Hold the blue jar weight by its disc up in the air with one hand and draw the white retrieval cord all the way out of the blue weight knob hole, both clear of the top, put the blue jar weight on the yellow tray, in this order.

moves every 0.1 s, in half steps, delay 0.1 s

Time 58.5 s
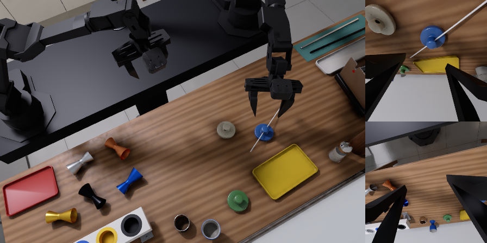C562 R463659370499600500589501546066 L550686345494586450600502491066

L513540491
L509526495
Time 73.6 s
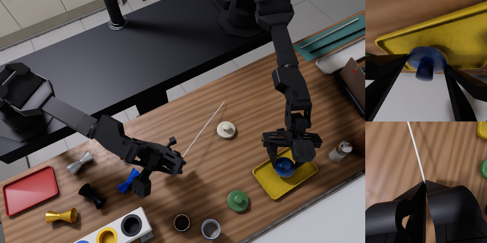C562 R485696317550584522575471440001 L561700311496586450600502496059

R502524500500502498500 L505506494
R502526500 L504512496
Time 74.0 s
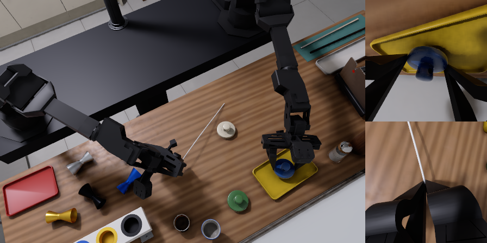C562 R485701317550584522574471440001 L561703310496586449600502496059

R504520498 L502508496
R504514498 L504504496
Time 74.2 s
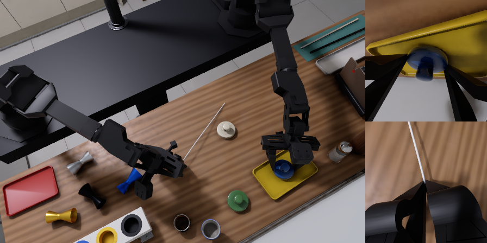C562 R485703317550584522574471440001 L561705310496586449600502496059

hold
hold
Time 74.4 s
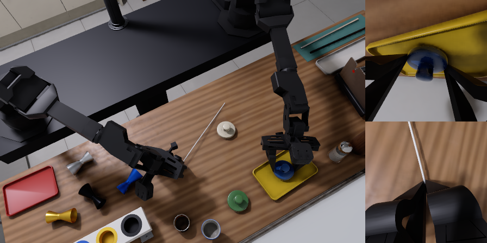C562 R485705317550584522574472440001 L561705310496585448600502496059

hold
hold
L501462492492500499500
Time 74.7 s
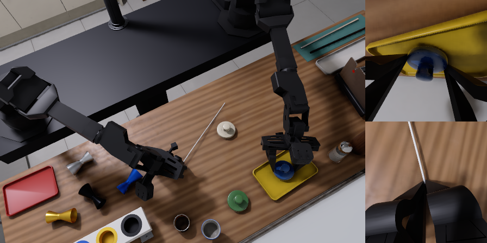C562 R485705317550584522574472439001 L561705309496585447600502496059

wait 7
R502494498498500498519 L501462492492500499510
hold
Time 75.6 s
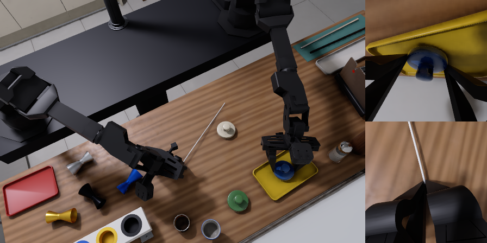C562 R485705317550584522574472439001 L561705309496585447600502496059

hold
R497500506
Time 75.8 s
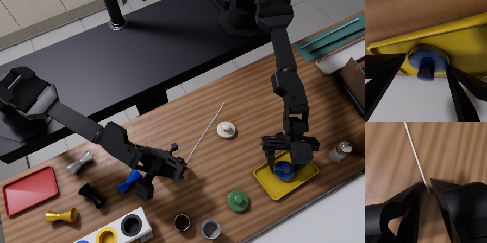C562 R486704316552583521573470439018 L561705309496585447600502496066

R497498506 L503464494494500499500
R497488506 L504474496498500500500
R497474506 L504476498500500500500
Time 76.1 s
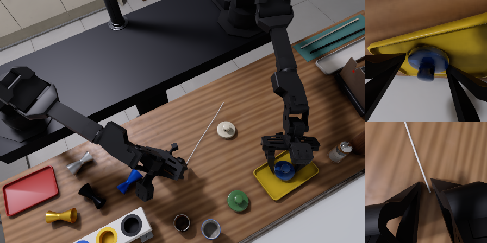C562 R486704316552583521573470439018 L561705309496585447600502496066

R499450506 L504454496
R502422504498496500500 L505428492
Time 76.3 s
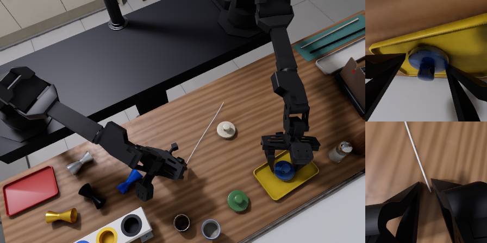C562 R486704316551583522573471438019 L561705310496586448600502495066

R503386506 L503394494
R499352506 L502370502496498500500
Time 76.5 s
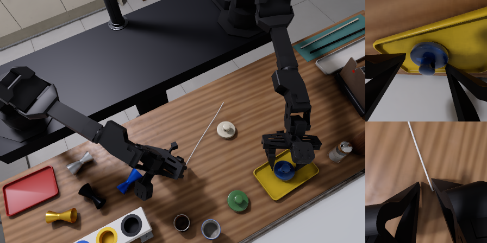C562 R485703317548585523575474439020 L561701310496586449600502495066

R489324509 L500352514
R481308510493496487500 L501336524
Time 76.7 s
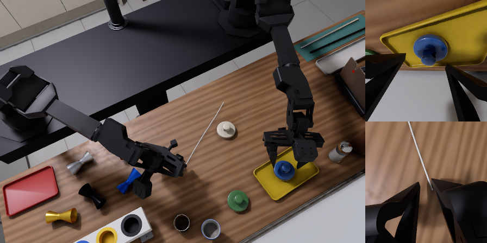C562 R484698317546585524575477439020 L561697310496587452600502496066

R479324508 L500330522
R483352506 L500340518
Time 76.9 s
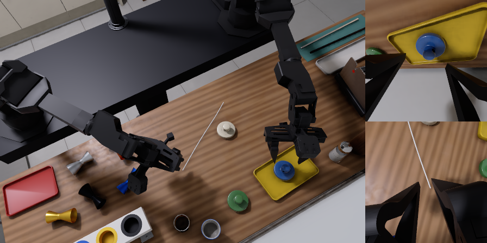C562 R482688318546585525576476440020 L561691313496588454600502496066

R490386501 L501370510
hold
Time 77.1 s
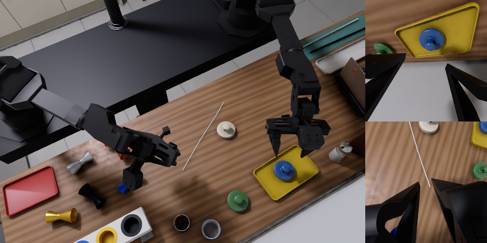C562 R481682319546585525576476440020 L560684314496588453600502496066

hold
hold
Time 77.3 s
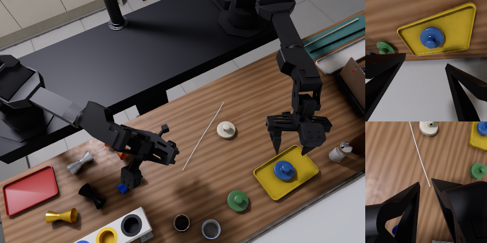C562 R481681319546585525577476440020 L560683315496588453600502496066

hold
hold
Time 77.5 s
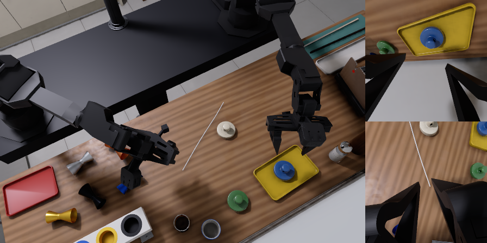C562 R481680319546585525577476440020 L560683315496588453600502496066

hold
hold
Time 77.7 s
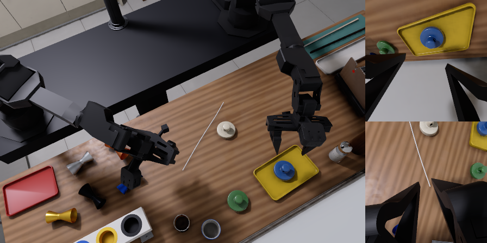C562 R481680319546585525577476440020 L560683315496588453600502496066

hold
hold
